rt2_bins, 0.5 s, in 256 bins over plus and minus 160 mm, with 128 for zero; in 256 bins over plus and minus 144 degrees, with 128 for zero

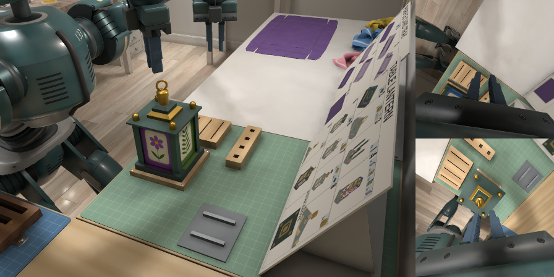R 379 -16 274, 0 0 -100, 75 -67 0, 20. L 382 282 204, 0 0 -100, 91 42 0, 18. Base. Camera 761 -589 563, -35 74 -57, 91 41 -3

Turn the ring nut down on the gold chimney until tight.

0 127 32 108 128 128 160 139 128 128 128 128 128 128 214 128 128 128
